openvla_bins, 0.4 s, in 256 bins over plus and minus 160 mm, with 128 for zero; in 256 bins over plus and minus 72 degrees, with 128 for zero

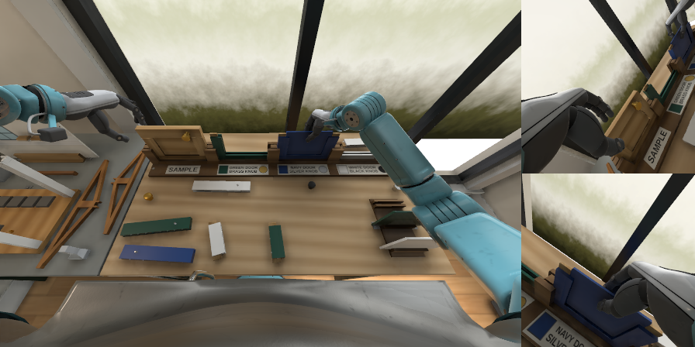R 167 -129 609, -24 53 82, -5 -85 53, 1, tips 15 39 125, 24 55 125, 7 54 126. L -338 -118 453, 8 39 92, -37 87 -34, 43, tips 15 -18 124, 23 -76 126, 6 -76 125. Base. Head 0 56. Camera 572, 0 -56 -83

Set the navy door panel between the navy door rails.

128 132 134 128 128 128 1 128 128 128 128 128 128 128 128 128 128 128 128 128 128 128 116 128 128 128 128 128 128 128 128 128 128 128 128 128 128
